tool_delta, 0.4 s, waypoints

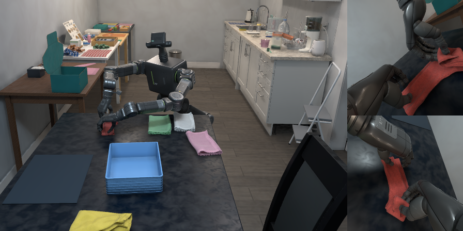R -382 831 2010, 26 92 28, -62 38 -68, 10, tips 15 35 124, 21 60 125, 4 60 125, -13 59 121, -28 62 110. L -386 848 1873, -33 94 6, 93 34 -14, 29, tips 15 -25 124, 21 -69 125, 4 -69 125, -12 -69 122, -28 -71 109. Base. Camera 1632, 1 37 93, 100 -2 0

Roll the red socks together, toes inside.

R500508496492500500513t500493500i500507500m500506500r500507500l501506500 L500500500500500500502t500501500i500500500l500500500 B500500500
